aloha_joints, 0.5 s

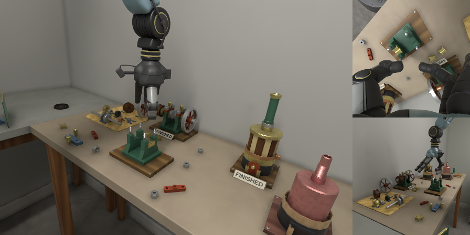R joints 10 26 -5 117 2 36 -55, 613 -149 1014, 1 -2 -100, 79 62 -1, 33, tips 0 -30 158, 30 124 158, 0 27 160, -30 124 157. Torso joints 567. Base. Camera 68 -464 1253, 87 35 -36, 40 -91 9
[0.177, 0.462, -0.094, 2.044, 0.042, 0.626, -0.960, 0.22, 0.000, -0.030, 0.158, 0.030, 0.124, 0.158, 0.000, 0.027, 0.160, -0.030, 0.124, 0.157, 0.567, 0.000, 0.000, 0.000]

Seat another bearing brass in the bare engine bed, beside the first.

[-0.119, 0.523, -0.341, 1.956, 0.109, 0.671, -0.151, 0.22, 0.000, -0.030, 0.158, 0.030, 0.124, 0.157, 0.000, 0.027, 0.160, -0.030, 0.124, 0.157, 0.568, 0.000, 0.000, 0.000]
